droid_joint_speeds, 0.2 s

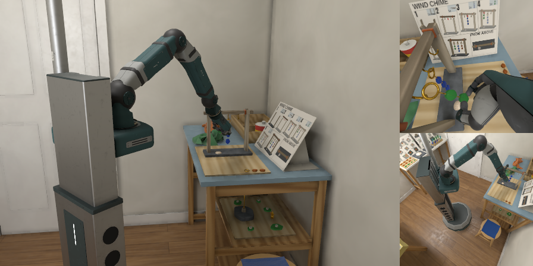R joints -2 50 96 2 85, 706 60 153, 35 61 -71, 41 -78 -48, 7, tips 18 31 106, 18 62 107, 6 45 63. Torso joints 749. Base. Camera -661 -1048 648, 71 65 -27, 67 -74 0

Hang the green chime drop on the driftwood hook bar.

[-0.01, 0.03, 0.07, -0.26, 0.03, 1.00, 0.000, 0.000, 0.000, 0.000, 0.000, 0.000, 0.000, 0.000, 0.000, 0.000, 0.000, 0.000, 0.00]
